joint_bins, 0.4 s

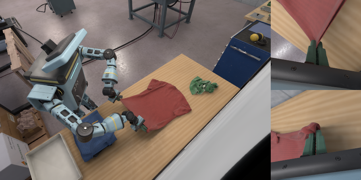R joints 87 38 -101 79 -141 55 -69, 651 -305 145, 65 -20 -73, -61 -72 -35, 4. L joints 101 -4 -113 91 79 -83 65, 399 -27 144, 24 26 -94, -48 -80 -35, 3. Torso joints 515. Base. Camera 624 -712 1207, -6 60 -80, 100 6 -3

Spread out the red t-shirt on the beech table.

118 132 126 126 126 119 130 0 113 115 121 115 123 128 132 0 128 128 128 128
